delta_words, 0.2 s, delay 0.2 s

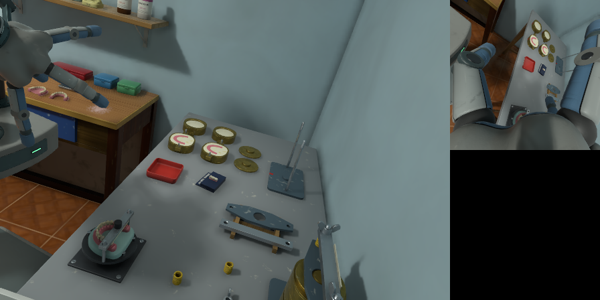R -259 244 608, 39 62 68, 88 -4 -47, 148, tips 0 -83 158, 124 0 138, 0 84 158, -124 0 138. Camera 504, 10 45 88, 98 -22 0

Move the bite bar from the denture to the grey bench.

R right 28 down 23 near 31 tipnear 2 cw 14 tipleft 4 close 33t500518499i500500500m500482499r500500500
